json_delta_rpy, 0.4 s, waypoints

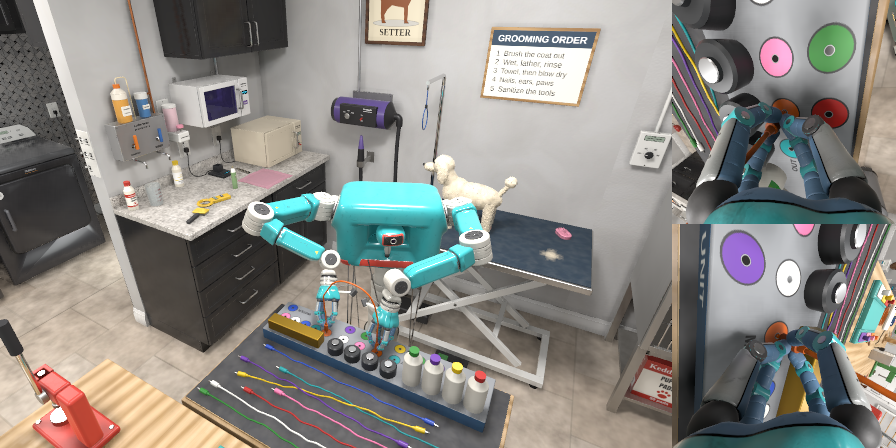R 476 -201 983, 65 3 -76, 51 -76 41, 1, tips 0 1 121, 13 0 122, 0 15 123, -6 0 125. L 552 -29 981, 30 -22 -93, -94 -24 -24, 4, tips 0 2 122, 12 0 121, 0 -16 122, -6 0 122. Base. Camera 1474 -58 1923, -87 -10 -48, -11 99 -1

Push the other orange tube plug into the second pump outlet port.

{"right": {"position": {"x": 0.4, "y": -0.4, "z": -1.8}, "rotation": {"roll": -0.1, "pitch": 0.3, "yaw": -0.1}, "grip": 0.00, "thumb": {"thumb_x": 0.0, "thumb_y": 21.3, "thumb_z": -17.5}, "index": {"index_x": -32.6, "index_y": 0.0, "index_z": -26.9}, "middle": {"middle_x": -3.0, "middle_y": -34.6, "middle_z": -27.3}, "ring": {"ring_x": 38.0, "ring_y": 0.0, "ring_z": -35.9}}, "left": {"position": {"x": 0.7, "y": 1.2, "z": -10.7}, "rotation": {"roll": 0.3, "pitch": 0.3, "yaw": 0.1}, "grip": 0.00, "thumb": {"thumb_x": 0.0, "thumb_y": -30.0, "thumb_z": -29.2}, "index": {"index_x": -29.9, "index_y": -10.0, "index_z": -23.9}, "middle": {"middle_x": -6.0, "middle_y": 42.0, "middle_z": -45.9}, "ring": {"ring_x": 39.0, "ring_y": 0.0, "ring_z": -46.4}}, "base": {"forward": 0.2, "left": 0.0, "turn_left": 0.0}}
